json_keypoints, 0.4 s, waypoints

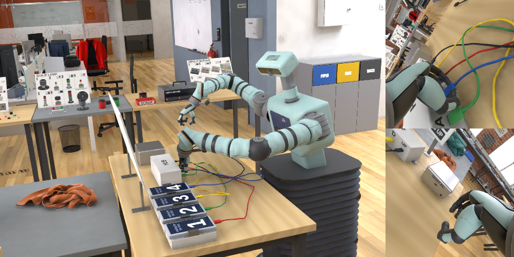R 498 -331 131, 0 0 -100, 100 0 0, 14, tips 14 21 90, 14 58 91, 6 36 62. L 622 37 33, 9 5 -99, 1 100 5, 5, tips 15 -27 90, 15 -51 92, 5 -38 53. Base. Camera 1010 1603 696, -26 -92 -28, -96 28 -5
{"right": {"points": [498.6, -332.0, 250.9, 481.1, -331.3, 131.0, 515.2, -331.4, 130.8], "thumb": [14.0, 20.5, 90.2], "index": [14.1, 57.9, 91.4], "middle": [5.7, 36.4, 62.2]}, "left": {"points": [610.3, 30.9, 152.8, 621.8, 49.6, 34.1, 621.5, 24.8, 32.8], "thumb": [14.9, -26.7, 90.3], "index": [15.3, -50.8, 92.0], "middle": [5.4, -37.6, 52.9]}, "base": [0.0, 0.0, 0.000]}

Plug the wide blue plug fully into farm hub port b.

{"right": {"points": [498.8, -331.9, 250.8, 481.5, -331.2, 130.9, 515.2, -331.4, 130.8], "thumb": [14.0, 20.3, 90.2], "index": [13.9, 57.9, 91.3], "middle": [5.7, 36.4, 62.4]}, "left": {"points": [615.0, 30.7, 152.6, 626.5, 46.9, 33.8, 626.3, 26.9, 32.8], "thumb": [16.3, -42.8, 81.8], "index": [18.4, -34.6, 81.7], "middle": [5.4, -37.6, 52.8]}, "base": [0.0, 0.1, 0.000]}
